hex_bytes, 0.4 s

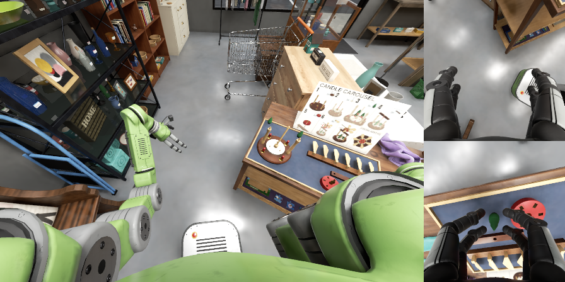R 654 670 173, 7 99 8, -77 0 64, 30, tips 18 -23 147, 18 23 147, -18 23 147, -18 -23 147. L -194 611 439, 39 89 23, 56 -3 -83, 126, tips 18 74 147, 18 -74 147, -18 -74 147, -18 74 147. Base. Camera 739, 0 82 57, 100 0 0

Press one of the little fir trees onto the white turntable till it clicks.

8007FA8E4800800800C33800800800800800800800800800800800800800800800800800800000800800800800800800800800800800800800800800800
